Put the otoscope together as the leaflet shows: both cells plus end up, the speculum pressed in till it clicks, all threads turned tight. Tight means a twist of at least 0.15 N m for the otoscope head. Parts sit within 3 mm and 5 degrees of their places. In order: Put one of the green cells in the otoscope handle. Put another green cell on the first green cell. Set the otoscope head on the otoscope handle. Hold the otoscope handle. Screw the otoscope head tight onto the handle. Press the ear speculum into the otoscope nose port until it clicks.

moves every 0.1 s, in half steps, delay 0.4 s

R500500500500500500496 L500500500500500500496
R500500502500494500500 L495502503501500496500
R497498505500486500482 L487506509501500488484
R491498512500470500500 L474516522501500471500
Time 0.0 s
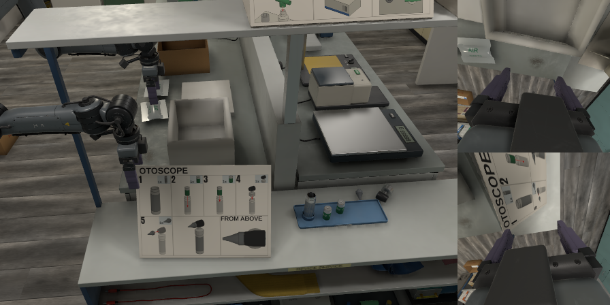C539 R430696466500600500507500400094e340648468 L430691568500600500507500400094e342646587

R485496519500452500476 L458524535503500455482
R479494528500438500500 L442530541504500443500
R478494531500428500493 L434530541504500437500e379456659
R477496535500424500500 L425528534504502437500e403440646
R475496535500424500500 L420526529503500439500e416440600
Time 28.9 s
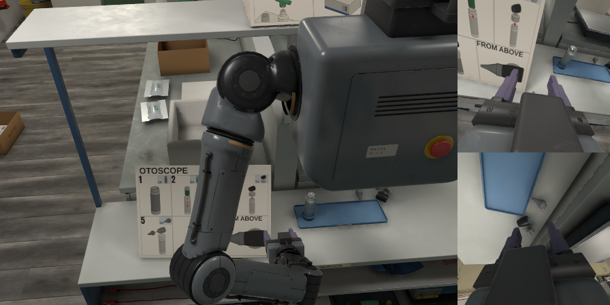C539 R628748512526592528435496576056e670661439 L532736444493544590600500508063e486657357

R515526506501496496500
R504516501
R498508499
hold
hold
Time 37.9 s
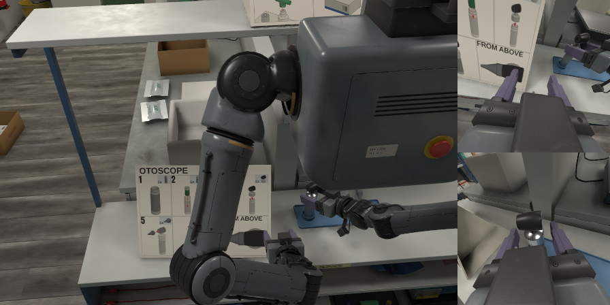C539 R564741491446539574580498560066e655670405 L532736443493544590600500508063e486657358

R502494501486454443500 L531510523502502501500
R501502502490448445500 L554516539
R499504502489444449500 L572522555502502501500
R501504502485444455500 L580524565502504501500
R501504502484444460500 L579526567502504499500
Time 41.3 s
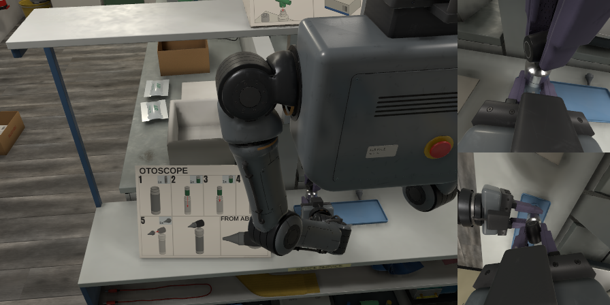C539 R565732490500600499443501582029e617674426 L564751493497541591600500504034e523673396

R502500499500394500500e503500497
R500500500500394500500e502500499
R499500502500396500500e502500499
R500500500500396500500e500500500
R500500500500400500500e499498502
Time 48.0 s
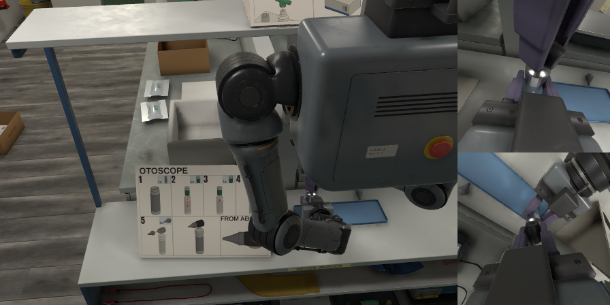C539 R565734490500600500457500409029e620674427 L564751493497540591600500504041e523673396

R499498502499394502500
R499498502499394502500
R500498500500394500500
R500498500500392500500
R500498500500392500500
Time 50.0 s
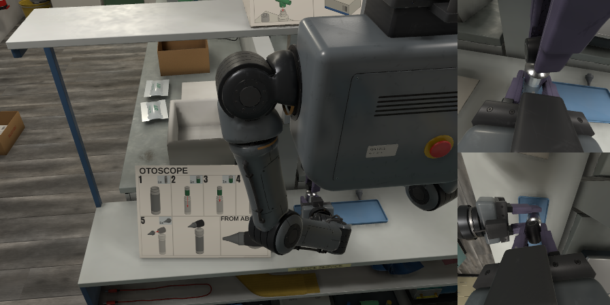C539 R565734490500600500449500586029e619673428 L565751493497540591600500504041e523673396

R500498500500394500500e499502498
R499498502500394500500e498502499
R500498500500394500500e498500499
R500498500500392500500e501500498
R500500500500392500500e500500500
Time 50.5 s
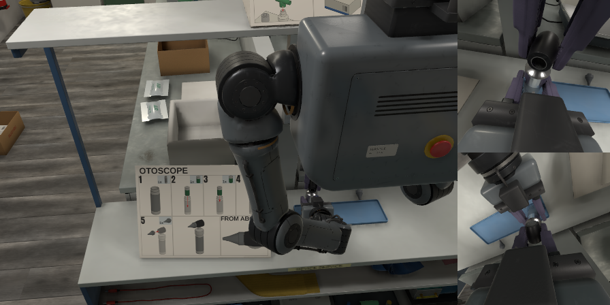C539 R565734490500600500400500500029e618673430 L564751493497540591600500504041e523673396

R500500500500392500500e497500503
R499498502500410500500
R499498502499440502500e495498503
R499498502499468502500
R501498498500488500500
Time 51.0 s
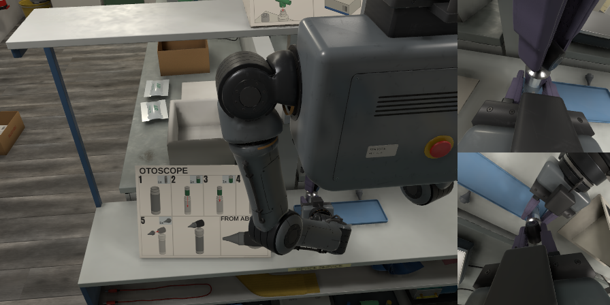C539 R565734490501600500448500414029e618673431 L564751493497540591600500504041e523673396

hold
hold
L500500500500500500460
hold
hold
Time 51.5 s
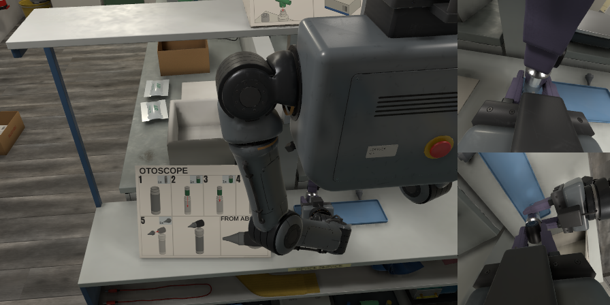C539 R565734490500600500476500403029e617673431 L564751493497540591600500504041e523673396

hold
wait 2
R499498502500524500500
R500498500500568500500
R500498500500598500500 L500500500
R501500498500606500500
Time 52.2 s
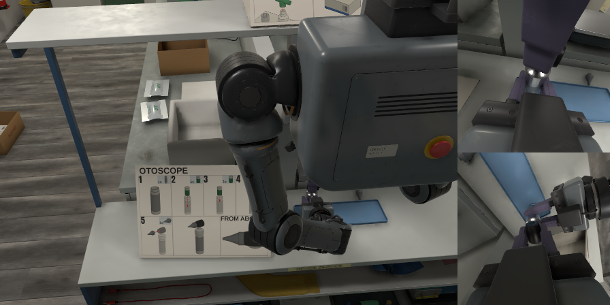C539 R565734490500600500473500404029e617673431 L565751493497540591600500504032e523673396

R500498500500608500500
R500498500500608500500
R500498500500608500500
R500498500500606500500
R500498500500606500500
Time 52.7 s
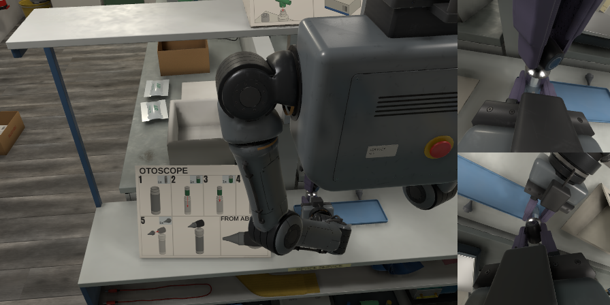C539 R565734490500600500411500454029e619674426 L564751493497540592600500504032e523673396

R500498500500606500500
R498498499500606500500
R498498499500608500500
R498498499500608500500
R500498500500606500500
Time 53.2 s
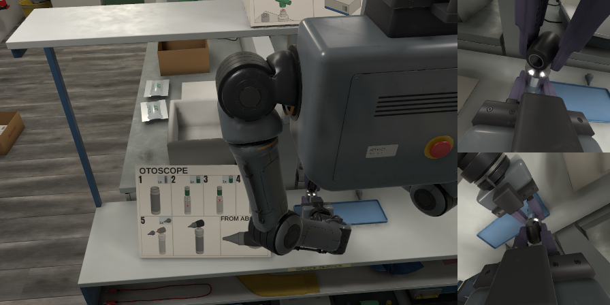C539 R565734490500600500421500562029e622674422 L564751493497540591600500504032e523673396

R500498500500606500500
R498498501500606500500
R498498501500606500500
R499498502500606500500
R500498500500606500500
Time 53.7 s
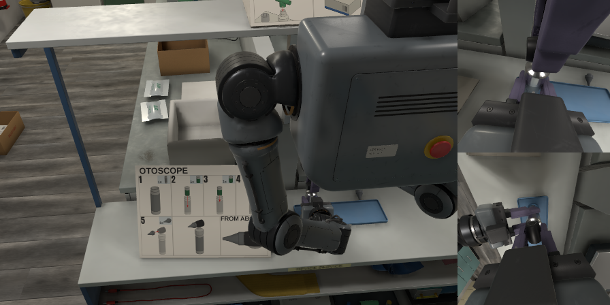C539 R565734490500600500502500600029e624675421 L564751493497540591600500504032e523673396

R500498500500606500500
R498498501500606500500e487496517
R498498501500606500500
R498498501500608500500
R500498500500608500500
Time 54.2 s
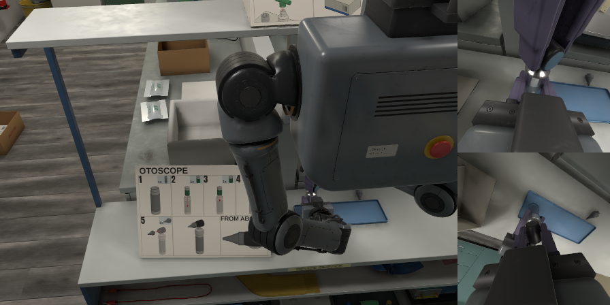C539 R565734490500600500587500550029e624674423 L565751493497541591600500504032e523673396

R500498500500606500500
R499498502500606500500
R499498502500608500500
R500498500500608500500e492498506
R500498500500606500500e502500501
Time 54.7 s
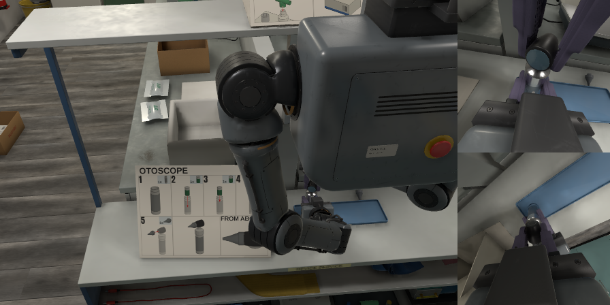C539 R565734490500600500587500451029e619673428 L565751493497541591600500504032e523673396

R502498501500606500500e504502501
R499498502500606500500e503502503
R500496500500606500500e501500502
R500498500500608500500e502500501
R500498500500608500500e502500501
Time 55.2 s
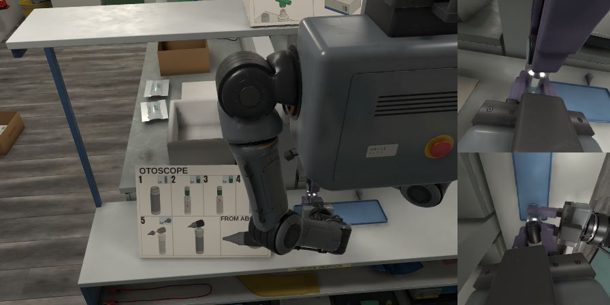C539 R565734490500600500503500400029e617673429 L565751493497540591600500504032e523673396

R500498500500590500500
R500496500500560500500e501500502
R498498499500534500500
hold
hold
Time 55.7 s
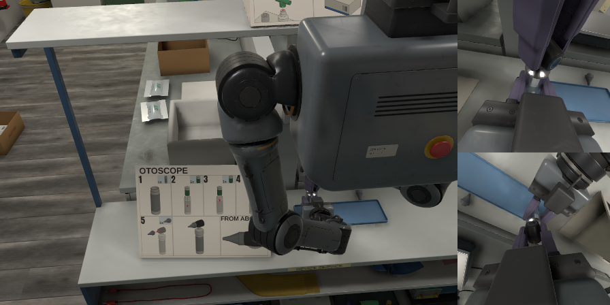C539 R565734490500600500419500441029e616673430 L565751493497540592600500504032e523673396

hold
hold
L499500502498500499510
L499500502498500499508
R500498500
hold
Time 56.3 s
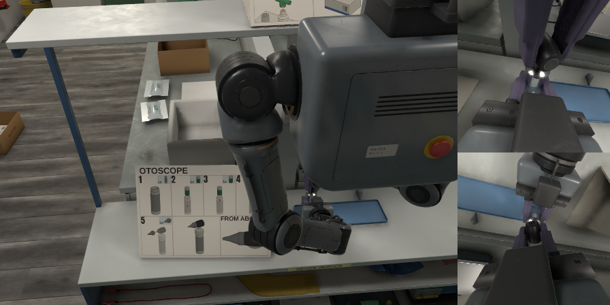C539 R565734490500600500411500454029e616673429 L564751493496540592600500504032e523673396

hold
hold
R499498502500476500500
R499498502500432500500
R502498501500402500500
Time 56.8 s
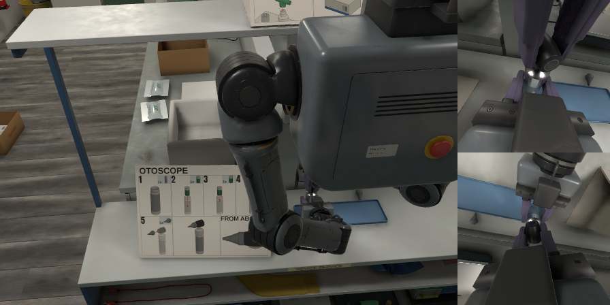C539 R565734490500600499411500454029e616673429 L564751493497541591600500504040e523673396

R502498499502394501500
R500500500500394500500
R500498500500394500500
R500498500499394502500
R500498500499394502500
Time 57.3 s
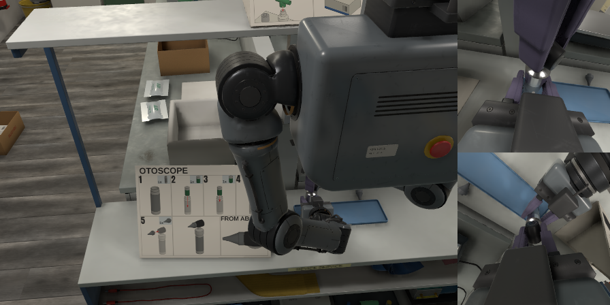C539 R565734490501600500458500409029e620674427 L564751493497541591600500504040e522673396

R499498502500394500500
R499498502500394500500
R500498500500394500500
R500498500500392500500
R500498500500392500500
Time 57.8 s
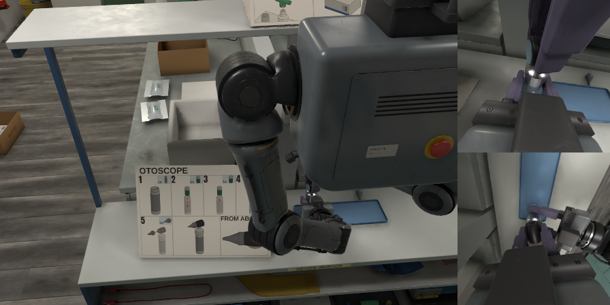C539 R565734490500600500555500417029e624674424 L564751493497541591600500504040e522673396

R500498500500394500500
R500498500500394500500
R500498500498394499500
R500498500498394499500
R499498502500394500500 L500500500
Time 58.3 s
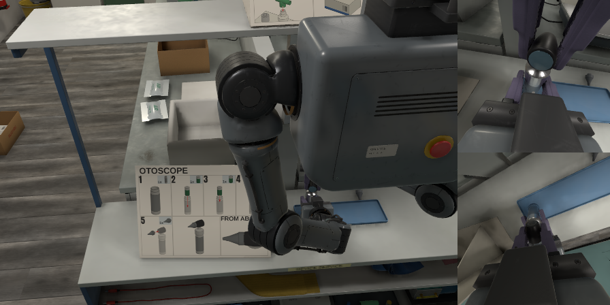C539 R565734490500600501600500505029e625675422 L564751493497541591600500504040e522673396

R499498502500394500500
R500500500500394500500
R500500500500392500500
R500498500500392500500
R499496502500394500500
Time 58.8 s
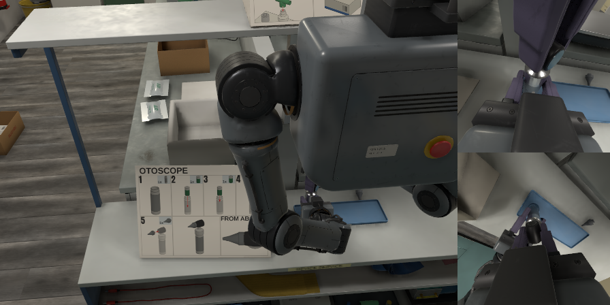C539 R565734490500600500538500592029e623674423 L564751493497541591600500504040e523673396

R499498502498394499500e479494525
R500498500498394499500
R500498500500392500500
R500500500500392500500e493500511
R499498502500394500500e496502499
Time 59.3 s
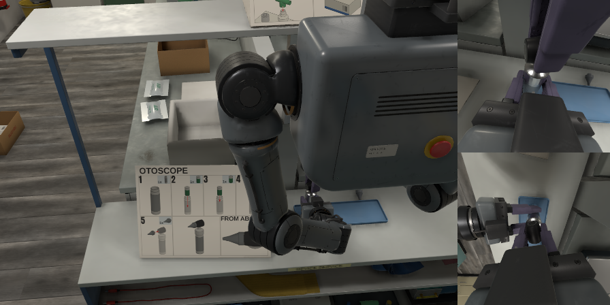C539 R565734490500600500440500580029e619673427 L564751493497541591600500504040e523673396

R499498498500394500500e497502495
R500498500500394500500e499500498
R502500501500392500500e498500499
R500498500500392500500e500500500
R500498500500394500500e500500500
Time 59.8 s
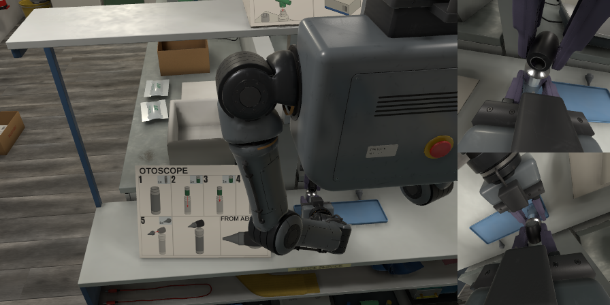C539 R564734490500600500400500490029e618673430 L564751493497541591600500504040e522673396

R500498500500394500500e497498503
R499498502500408500500
R499498502500438500500e495500503
R499498502500468500500
hold
